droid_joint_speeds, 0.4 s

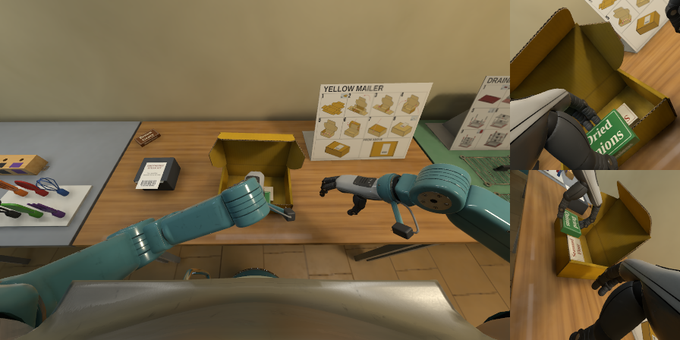R joints -2 64 -10 138 59 -60 1, 338 -240 134, 0 1 -100, 70 71 1, 71, tips 15 4 125, 21 90 125, 4 89 126. L joints 34 9 -66 123 -3 -111 63, 357 -3 123, 0 0 -100, -100 5 0, 51, tips 15 -11 125, 22 -77 125, 4 -77 126. Torso joints 347. Base. Head 0 55. Camera 127 1 593, 58 0 -82, 0 -100 0

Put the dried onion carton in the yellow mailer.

[0.01, 0.00, -0.01, 0.01, -0.01, -0.01, 0.01, 0.25, 0.000, 0.000, 0.000, 0.000, 0.000, 0.000, 0.000, 0.000, 0.000, 0.12, -0.01, 0.19, -0.44, 0.15, 0.38, -0.13, 0.63, 0.000, 0.000, 0.000, 0.000, 0.000, 0.000, 0.000, 0.000, 0.000, 0.000, 0.000, 0.000, 0.000, 0.00, 0.00]
